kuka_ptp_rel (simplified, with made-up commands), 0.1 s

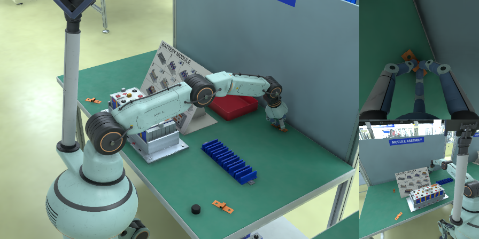R joints 6 63 36 9 47 43, 773 -57 21, 42 5 -91, 55 -81 21, 7, tips 0 -13 147, 7 4 145, -12 8 147. Torso joints 206. Base. Camera -502 -1191 1153, 45 70 -56, 84 -54 0

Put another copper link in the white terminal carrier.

PTP_REL {A1 0.02, A2 -2.66, A3 5.43, A4 0.50, A5 -2.73, A6 -0.69}
GRIP(0.0)
SET_index({index_x -1.0, index_y 0.5, index_z -0.4})
